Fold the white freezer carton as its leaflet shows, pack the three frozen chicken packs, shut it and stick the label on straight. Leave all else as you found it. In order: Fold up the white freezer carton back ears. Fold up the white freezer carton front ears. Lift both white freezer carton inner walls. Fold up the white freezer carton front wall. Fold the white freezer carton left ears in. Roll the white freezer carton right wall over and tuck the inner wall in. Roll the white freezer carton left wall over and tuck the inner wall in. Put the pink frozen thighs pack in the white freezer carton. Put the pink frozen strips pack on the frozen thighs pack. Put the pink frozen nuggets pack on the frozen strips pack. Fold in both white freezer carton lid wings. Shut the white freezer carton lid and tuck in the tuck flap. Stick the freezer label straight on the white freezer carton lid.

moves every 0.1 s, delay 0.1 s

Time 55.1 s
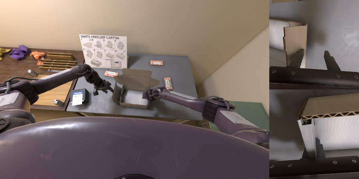C563 R531708335505594534401501513009e585603275 L454688337534594496407534512054e396585285

L539510494
L537512494500500502500e522511512
L533511496502500505489
L523512501509500510500
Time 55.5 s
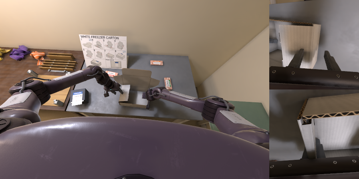C563 R531708335505594534401501513009e585603275 L471690335534594496407534512054e403589289

R502503501504500499500 L511512507517499514486
L502511510519498515500
L498509510518497513481
L497510510517497510500
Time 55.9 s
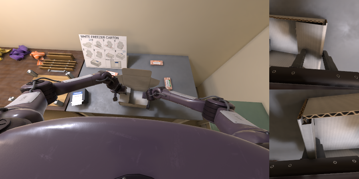C563 R531708335505594534401501513009e584603275 L477694337517597515402515515041e407592290

L497513509515497508496
L497516508510498504500
L497519507504499501497
L497519504501500501500
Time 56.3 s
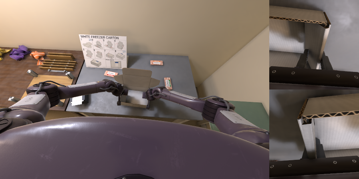C563 R531708335505594534401501513009e584603275 L476699341506593535401501513030e410595289

L498516501500500501494
L497510499
L495504499500500500492
L494501500e500497503
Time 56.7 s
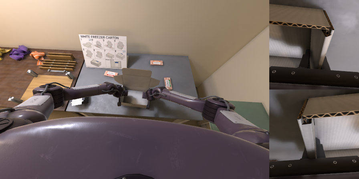C563 R531708335505594534401501513009e584603274 L475706342505593536401501512021e412598288

L495500500500500500497
hold
hold
hold
